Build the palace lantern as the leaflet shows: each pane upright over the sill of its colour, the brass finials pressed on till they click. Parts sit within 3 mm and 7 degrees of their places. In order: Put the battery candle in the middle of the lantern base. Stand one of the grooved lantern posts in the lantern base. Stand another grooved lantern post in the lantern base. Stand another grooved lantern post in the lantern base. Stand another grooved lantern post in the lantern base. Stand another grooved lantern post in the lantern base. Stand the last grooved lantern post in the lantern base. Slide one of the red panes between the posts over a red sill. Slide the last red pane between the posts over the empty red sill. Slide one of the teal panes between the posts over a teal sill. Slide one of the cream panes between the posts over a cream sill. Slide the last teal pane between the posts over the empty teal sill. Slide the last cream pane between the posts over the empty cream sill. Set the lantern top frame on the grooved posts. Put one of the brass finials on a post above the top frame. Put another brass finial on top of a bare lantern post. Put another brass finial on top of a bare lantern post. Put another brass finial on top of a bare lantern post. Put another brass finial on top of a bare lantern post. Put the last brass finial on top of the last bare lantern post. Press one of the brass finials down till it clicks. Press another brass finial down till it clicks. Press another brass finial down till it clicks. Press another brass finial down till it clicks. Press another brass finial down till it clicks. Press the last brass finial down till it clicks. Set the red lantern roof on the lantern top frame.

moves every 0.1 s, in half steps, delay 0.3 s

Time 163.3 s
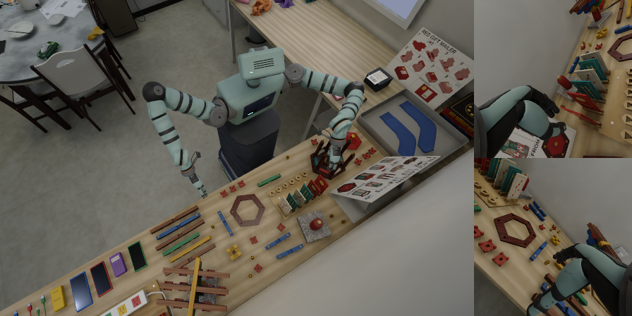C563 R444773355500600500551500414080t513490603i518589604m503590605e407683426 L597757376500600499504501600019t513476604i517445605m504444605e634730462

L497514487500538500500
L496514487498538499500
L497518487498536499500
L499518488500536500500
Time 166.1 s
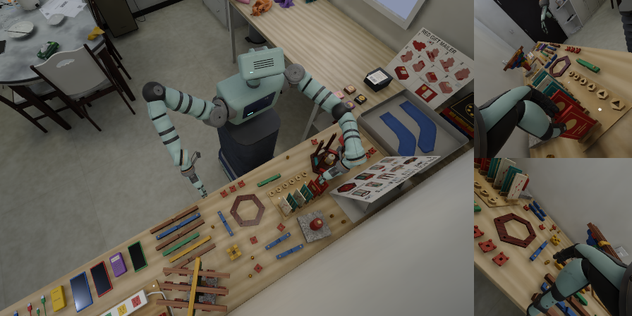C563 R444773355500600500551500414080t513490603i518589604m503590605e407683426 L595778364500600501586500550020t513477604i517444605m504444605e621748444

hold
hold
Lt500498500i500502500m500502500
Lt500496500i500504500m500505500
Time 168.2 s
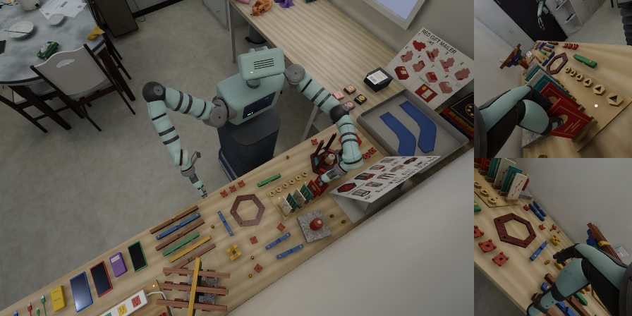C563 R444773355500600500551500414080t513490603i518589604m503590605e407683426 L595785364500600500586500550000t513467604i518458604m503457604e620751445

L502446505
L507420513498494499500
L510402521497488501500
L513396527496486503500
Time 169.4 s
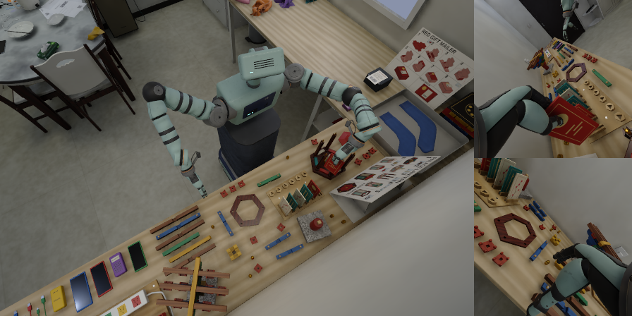C563 R444773355500600500551500414080t513490603i518589604m503590605e407683426 L601740374499600495575504566000t513466603i518457605m503457605e630729455

L548484592496486503500t506462474i497528482m501516490
L550500595496486503500
L548508594497484501500
L548514594499484502500
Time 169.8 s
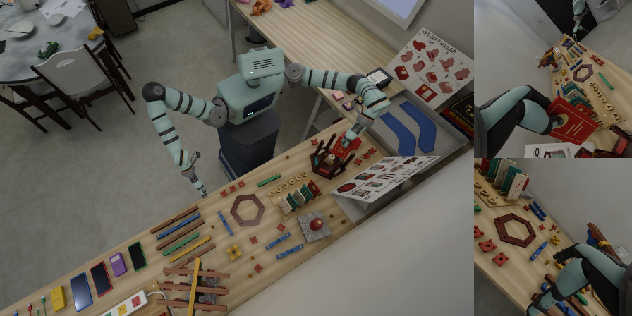C563 R444773355500600500551500414080t513490603i518589604m503590605e407683426 L608726388499600492566507575000t513466603i518457605m503457605e635721469

L546520591498486504500
L535526572499488502500
L525528549500490500500
L512518524
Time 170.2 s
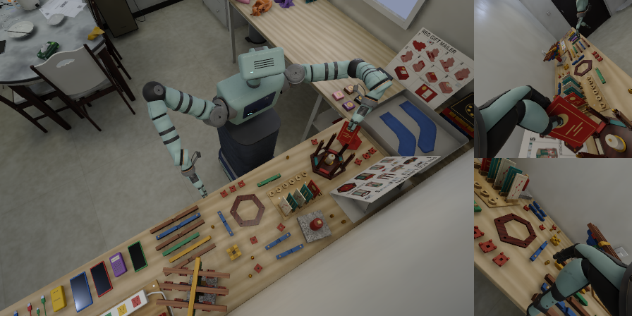C563 R444773355500600500551500414080t513490603i518589604m503590605e407683426 L619727409499599488556510582000t514466603i518457605m504457605e639721495

hold
hold
hold
L498496504
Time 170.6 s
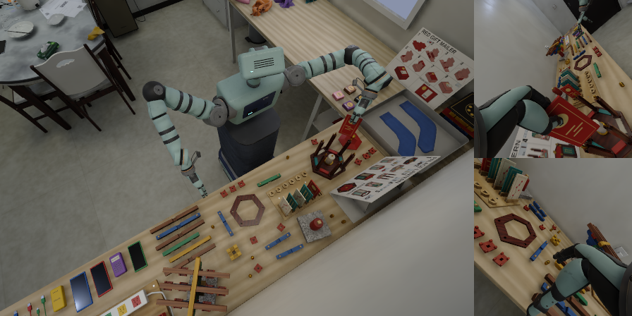C563 R444773356500600500551500414080t513490603i518589604m503590605e407683426 L625733420499599487550511586000t514466603i518457605m504457605e636719511

hold
L498496504
L496496503
L496498503
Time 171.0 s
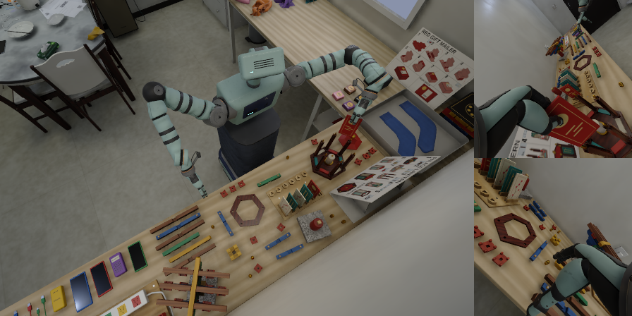C563 R444773355500600500551500414080t513490603i518589604m503590605e407683426 L625733420499599487550511586000t514466603i518457605m504457605e636719511

hold
hold
hold
hold
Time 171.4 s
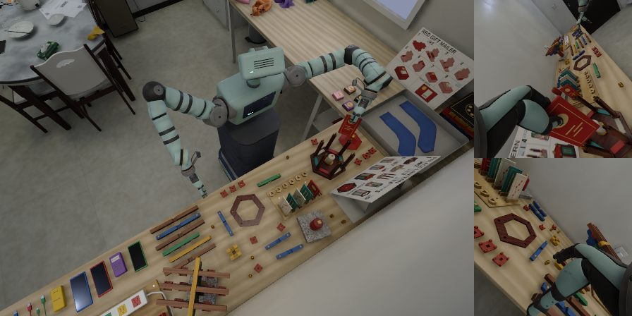C563 R444773355500600500551500414080t513490603i518589604m503590605e407683426 L624733420499599488550511586000t514466603i518457605m504457605e636718512

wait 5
L500498500
hold
L499496502
hold
hold
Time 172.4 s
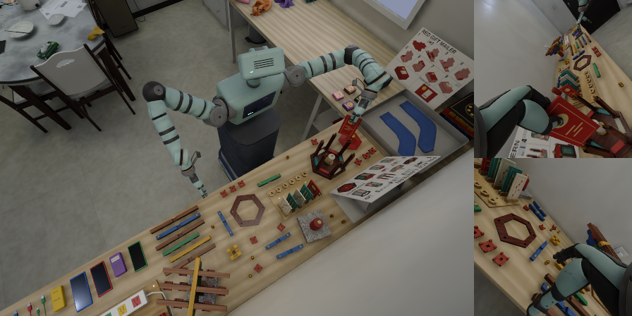C563 R444773355500600500551500414080t513490603i518589604m503590605e407683426 L624733420499599488550511586000t514466603i518457605m504457605e636719511

L496502503498504499500
L495510502498508499500
L495518502498506499500
L494524504497502496500
L495520504498500495500
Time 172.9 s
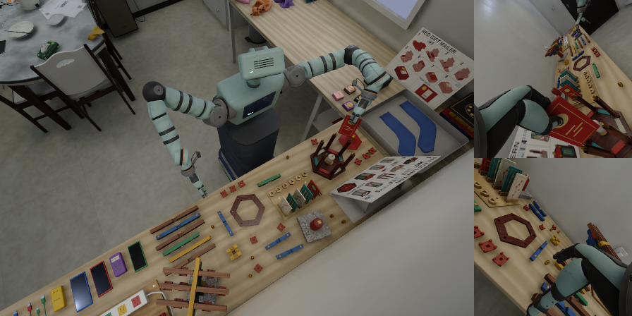C563 R444773355500600500551500414080t513490603i518589604m503590605e407683426 L624734420499599487552512585000t514466603i518457605m504457605e636719511

L495512504t505463474i497528480
L496508503
L499506502
hold
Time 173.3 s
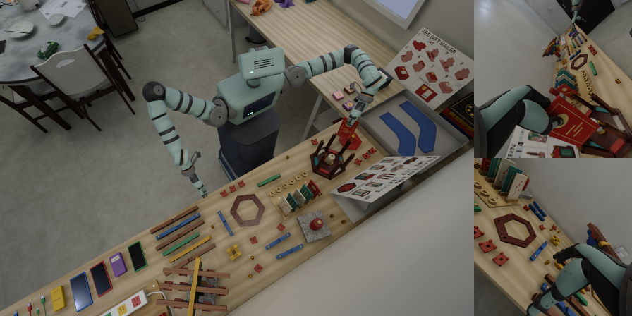C563 R444773355500600500551500414080t513490603i518589604m503590605e407683426 L623739420502599486554511584000t514466603i518457605m504457605e636719513

hold
L498498504
hold
hold
hold
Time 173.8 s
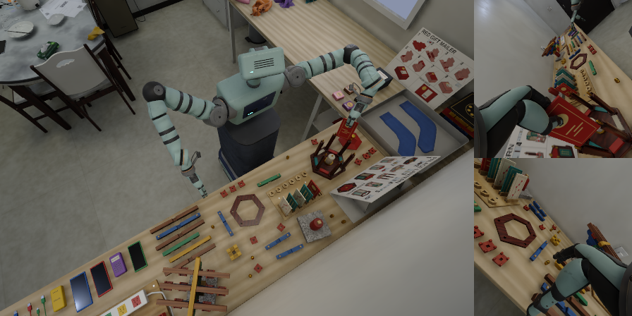C563 R444773355500600500551500414080t513490603i518589604m503590605e407683426 L623740420502599486554511584000t513466603i518457605m504457605e636719514

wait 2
L496496503498500499500
L494496504
L498498504499498502500
L502502501501498503500
L505502498503500504500
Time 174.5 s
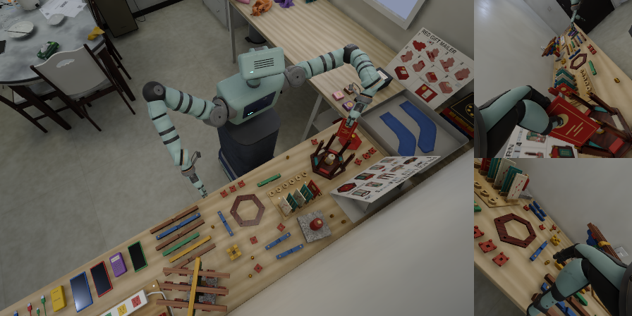C563 R444773355500600500551500414080t513490603i518589604m503590605e407683426 L623740420502599485554511584000t513466603i518457605m504457605e636719514

L505500498504500506500
L503500499
L499498502
hold
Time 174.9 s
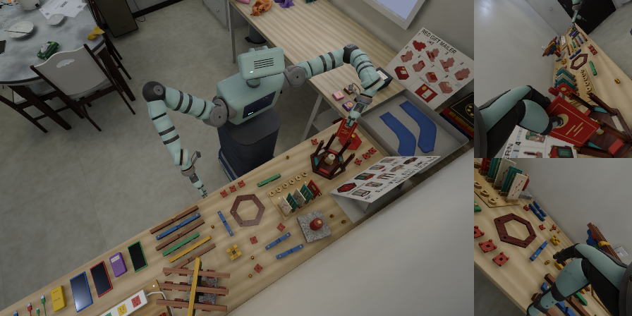C563 R444773355500600500551500414080t513490603i518589604m503590605e407683426 L623741420500599486553512584000t513466603i518457605m504457605e636720514

hold
Li497528481m501517489
hold
hold
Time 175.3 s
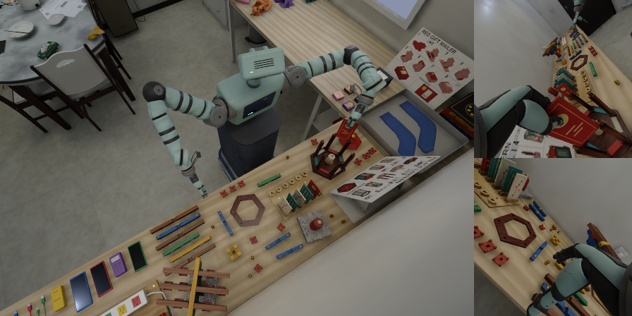C563 R444773355500600500551500414080t513490603i518589604m503590605e407683426 L624741419498599487553512584000t513466603i518457605m504457605e636720513

hold
L504506500503500504500
L509518496504500506500
L506532496504500506500
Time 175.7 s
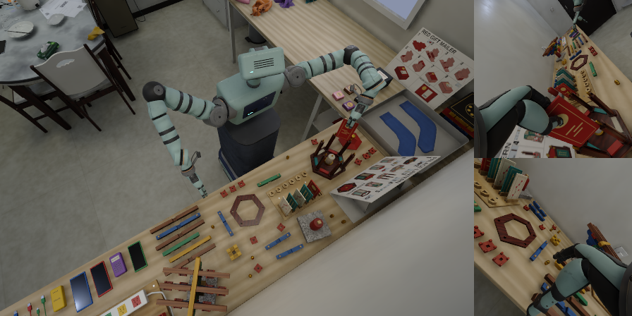C563 R444773355500600500551500414080t513490603i518589604m503590605e407683426 L624741419498599487553512584000t513467603i518457605m503457605e636720513

L503546499
L502554501
L498560504
L498562504
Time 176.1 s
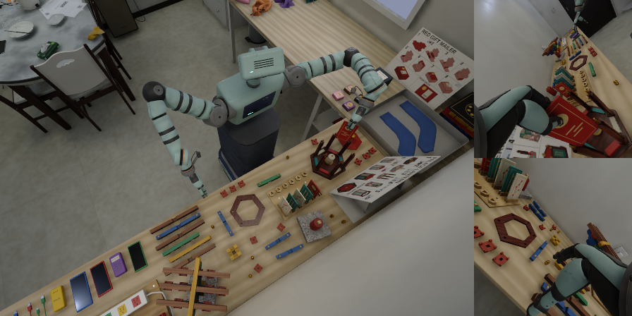C563 R444773355500600500551500414080t513490603i518589604m503590605e407683426 L625746419494599489552512584000t513467603i518457605m503457605e637723512

L499562502
L499562502
L499560502
L499550502
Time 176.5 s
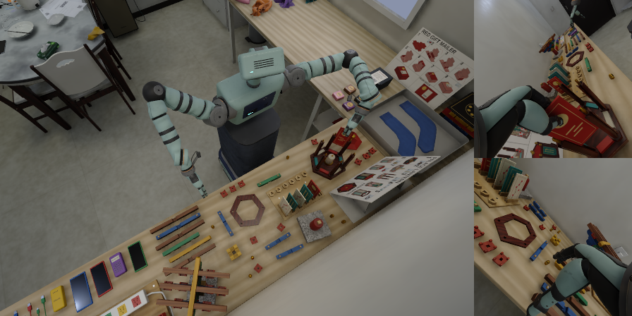C563 R444773355500600500551500414080t513490603i518589604m503590605e407683426 L625760419494599489552512584000t513467603i518457605m503457605e637728513

L498536504
L498524504
L499516502
hold
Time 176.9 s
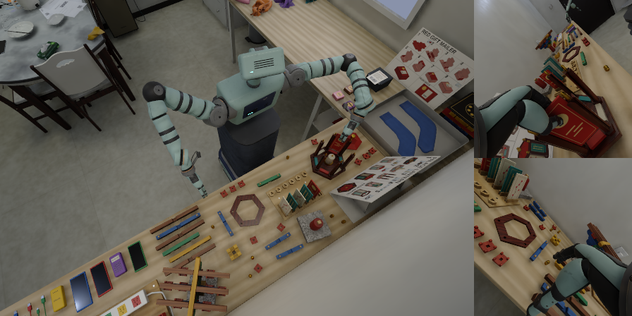C563 R444773355500600500551500414080t513490603i518589604m503590605e407683426 L625774419494599490552512584000t513467603i518457605m503457605e637735514

hold
hold
hold
hold
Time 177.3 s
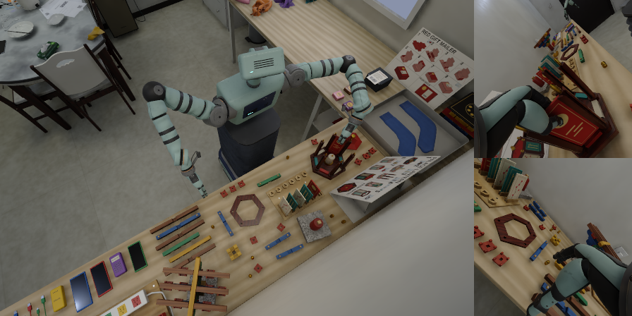C563 R444773355500600500551500414080t513490603i518589604m503590605e407683426 L625778419494599489552512584000t513467603i518457605m503457605e637736514

hold
Lt502479490i498515492m501509495
Lt500499500i500501500m500501500
Lt500501500i500499500m500499500
Lt500501500i499498500m499499500
Lt500501499i499498499m499498499
Lt500502499i500498499m499498499
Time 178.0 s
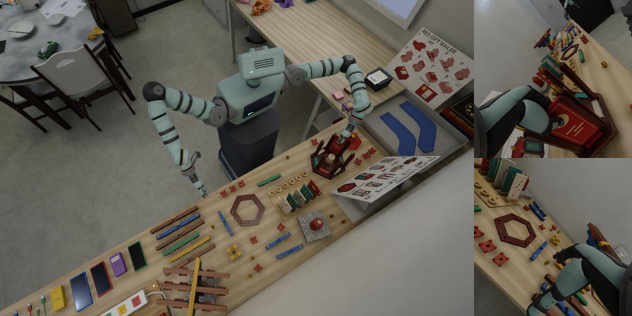C563 R444773355500600500551500414080t513490603i518589604m503590605e407683426 L625778419494599490552512585000t514468604i519456605m504456606e637736514

Lt499505500i500494500m500493500
hold
Lt499502501
hold
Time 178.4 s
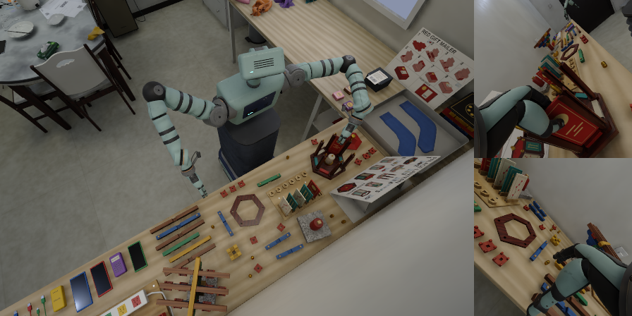C563 R444773355500600500551500414080t513490603i518589604m503590605e407683426 L625778419494599490552512585005t514470603i518453604m503453605e637736514

L499498502
hold
hold
hold
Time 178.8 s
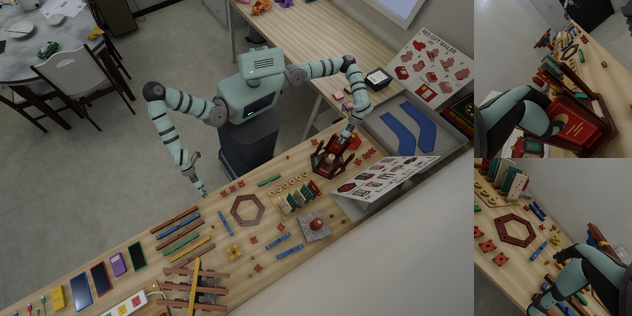C563 R444773355500600500551500414080t513490603i518589604m503590605e407683426 L625778419494599490552512585013t512474604i518448605m504448605e637736514

L497472501t500504500i500496500m500497500
L496446500
L493428492500504500500
L484422478501508498500
L467434454504514497500
L454448432504518497500
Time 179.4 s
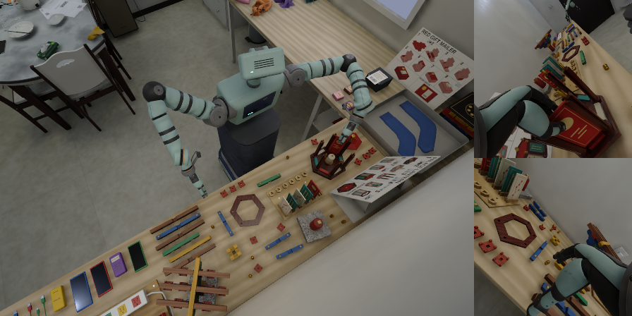C563 R444773355500600500551500414080t513490603i518589604m503590605e407683426 L625772418494599490552512585018t512476604i518446605m504446605e637733514

L447456419502518496500
L444464420502516496500
L443472419502518496500
L441484418501518498500
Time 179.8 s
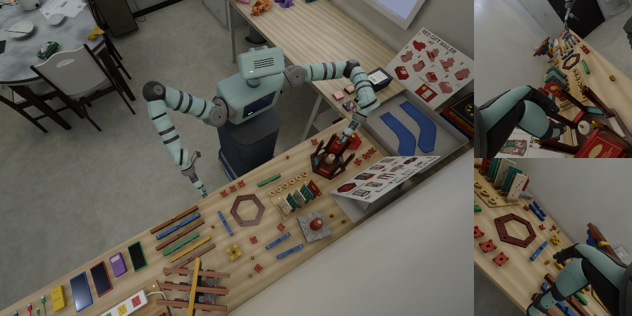C563 R444773355500600500551500414080t513490603i518589604m503590605e407683426 L619758409495600492561509579020t512477604i518444605m504445605e640734499

L443504419501518498500
L446522421502518496500
L448536422502516496500
L449546424501516498500
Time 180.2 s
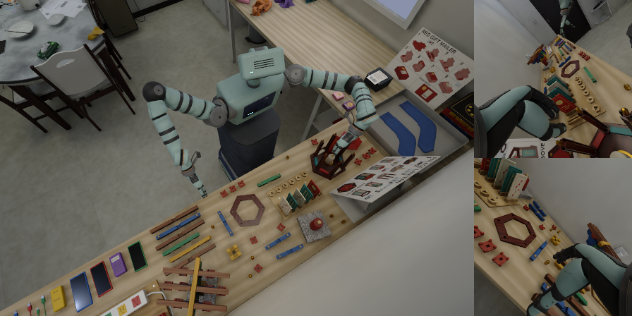C563 R444773355500600500551500414080t513490603i518589604m503590605e407683426 L606753390496600496571506570020t512477604i518444605m504445605e638735473

L451550428499518497500
L454550432500516496500
L461542444501512498500
L473532461500510500500
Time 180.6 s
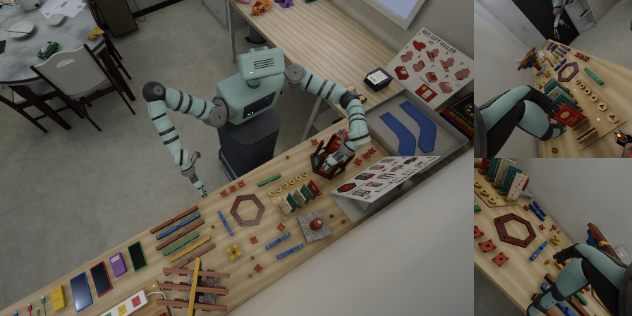C563 R444773355500600500551500414080t513490603i518589604m503590605e407683426 L594760372498600499580502560020t512477604i518444605m504445605e628739452

L489518483498506499500
L499504497
hold
hold
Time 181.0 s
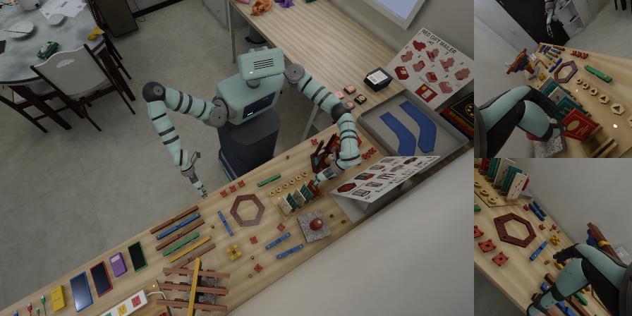C563 R443773355500600500551500414080t513490603i518589604m503590605e407683426 L585770359500600501586500550020t512477604i518444605m504445605e616742438

hold
L501498503
L503498504
hold
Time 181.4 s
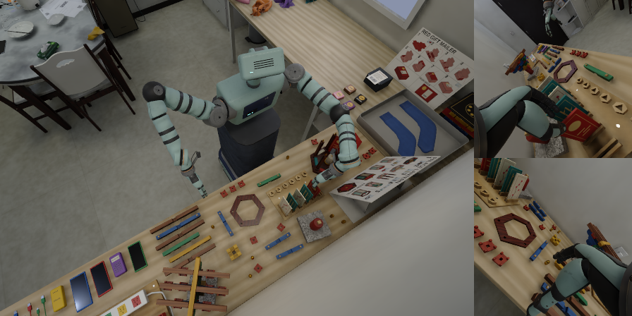C563 R444773355500600500551500414080t513490603i518589604m503590605e407683426 L585771358500600500587500550020t512477604i518444605m504445605e616742438

L503498504
hold
hold
hold
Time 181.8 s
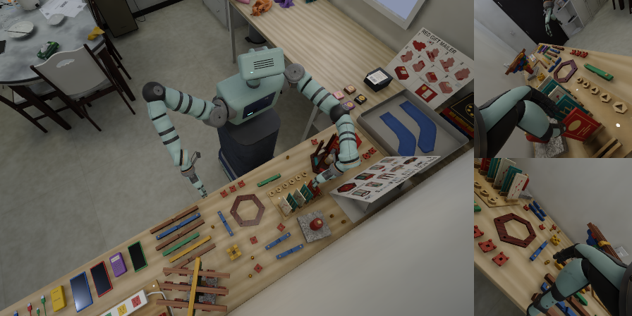C563 R444773355500600500551500414080t513490603i518589604m503590605e407683426 L585771358500600500587500550020t512477604i518444605m504445605e616742438

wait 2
L498514504
L498532504
L499542502
L499546502
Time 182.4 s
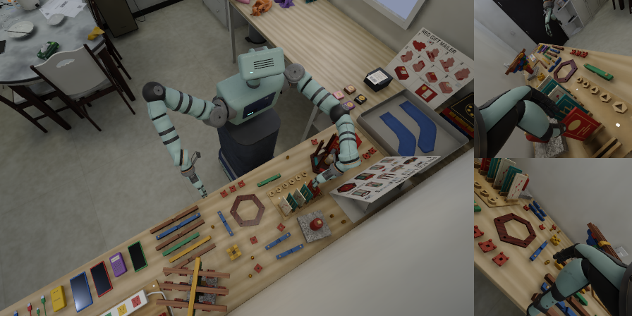C563 R444773355500600500551500414080t513490603i518589604m503590605e407683426 L585771358500600500587500550020t512477604i518444605m504445605e616742438

L500540504
L500526504
L501510503
L501500503
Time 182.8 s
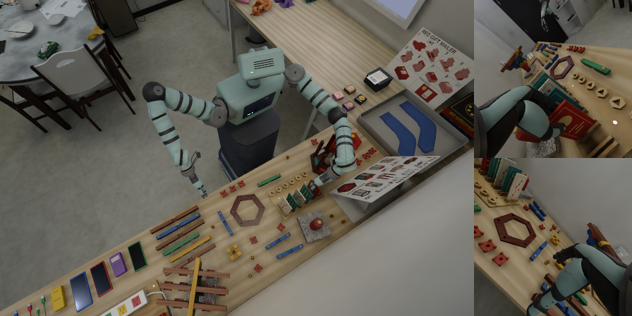C563 R444773355500600500551500414080t513490603i518589604m503590605e407683426 L585782358500600500587500550020t512477604i518444605m504445605e615748438

hold
Lt500498500i500502500m500503500
Lt500495500i500504500m500505500
Li500504500m500505500
Lt500496500i500504500m500505500
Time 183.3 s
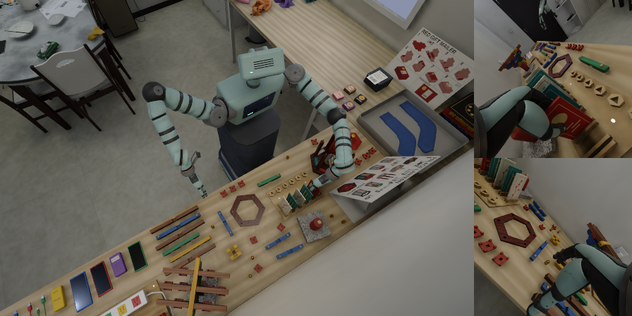C563 R444773355500600500551500414080t513490603i518589604m503590605e407683426 L585784358500600500587500550020t512477604i518444605m504445605e615750439

Lt500496500i500504500m500505500
Li500505500m500505500
Lt500496500i500505500m500506500
Lt500496500i500505500m500505500
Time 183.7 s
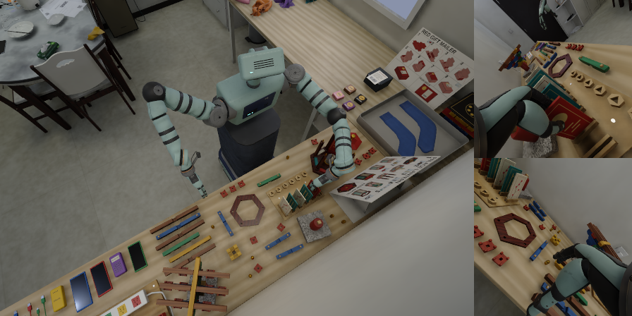C563 R444773355500600500551500414080t513490603i518589604m503590605e407683426 L585784358500600500587500550010t512472604i518449605m504451606e615750439

Lt500499500i500505500m500501499
Lt501492498i499505498m500504498
Lt503475488i498515492m500509494
Lt506462476i498523485m501515492
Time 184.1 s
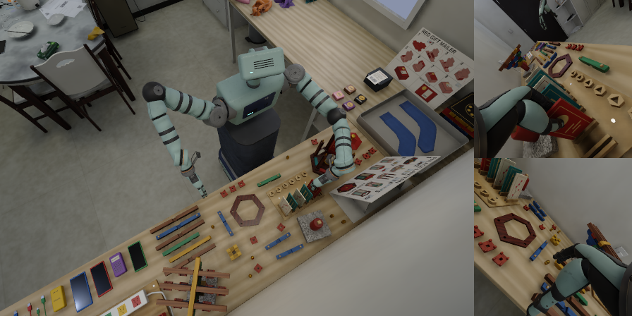C563 R444773355500600500551500414080t513490603i518589604m503590605e407683426 L585784358500600500587500550002t512470605i518455606m504456606e615750439

Lt507460471i497525483m502516490
Lt507460471m502517490
Lt507461472i497526483
hold
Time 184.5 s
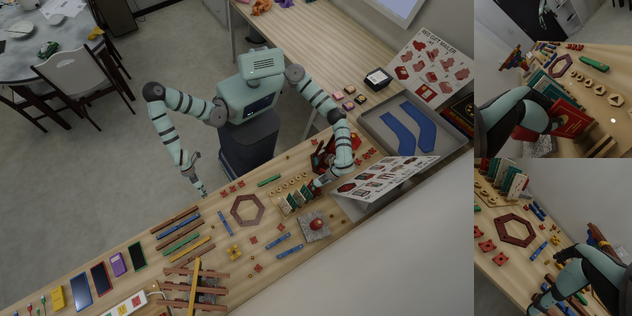C563 R444773355500600500551500414080t513490603i518589604m503590605e407683426 L585784358500600500587500550000t513467604i519457604m503457605e615750439

hold
L501470503
L504440506500498500500
L511416519497488501500
L519400532495480502500
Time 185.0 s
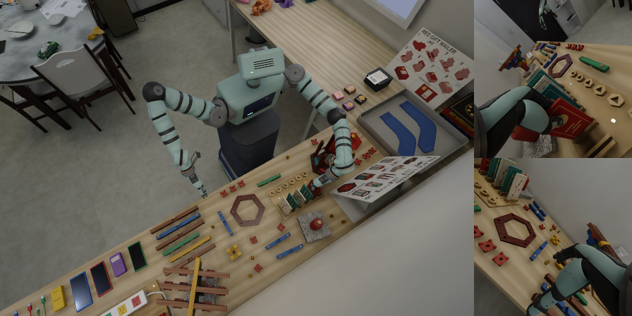C563 R444773355500600500551500414080t513490603i518589604m503590605e407683426 L585784358500600500587500550000t513467604i518457605m504456605e615750439

L526396542495478502500
L530400547495476502500
L532402548494476504500
L534404549494478504500e534446551
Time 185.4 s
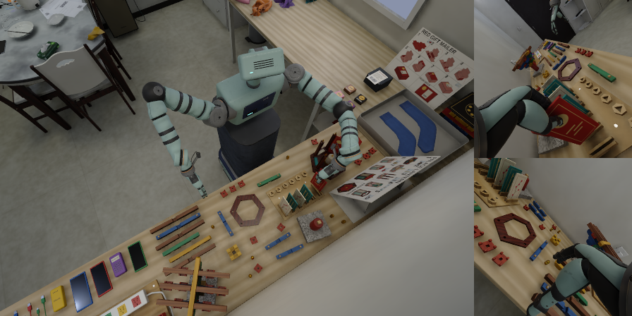C563 R444773355500600500551500414080t513490603i518589604m503590605e407683426 L588765362500600497581502559000t513466603i518456605m504457606e621742443

L534404551496478503500
L535410554496476503500
L540428558495476502500
L543450565495478502500
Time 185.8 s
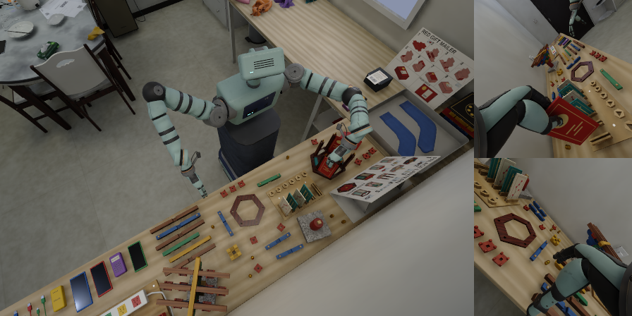C563 R444773355500600500551500414080t513490603i518589604m503590605e407683426 L596741374499600492567507574000t513466603i518456605m504457606e631728457

L540484558496482503500
L531512545496486503500
L519514525499492502500
L504504509500496500500
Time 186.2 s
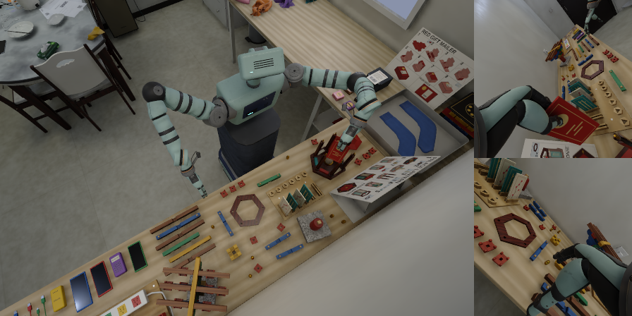C563 R444773355500600500551500414080t513490603i518589604m503590605e407683426 L604730385499599488555511583000t513466603i518456605m504457606e636722469

hold
hold
hold
hold
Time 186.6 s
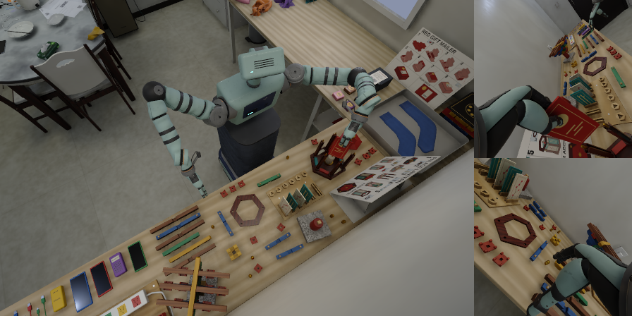C563 R444773355500600500551500414080t513490603i518589604m503590605e407683426 L607733390499599486549512586000t513466603i518456605m504457606e638723478

hold
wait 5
Lt506462473m501518488
hold
hold
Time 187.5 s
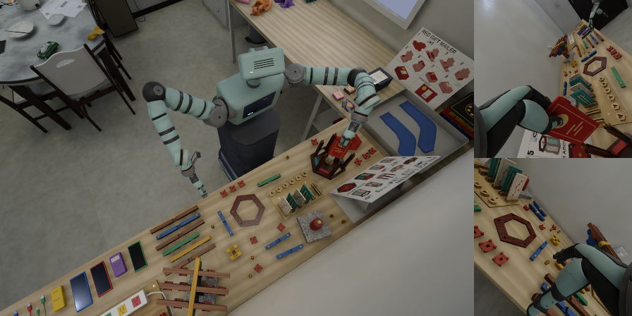C563 R444773355500600500551500414080t513490603i518589604m503590605e407683426 L607733390499599486550512586000t513466603i518456605m504457606e638723478

L496500503502506496500
L495504502503508495500
L494514504501506494500
L495522506497502492500
L497520505
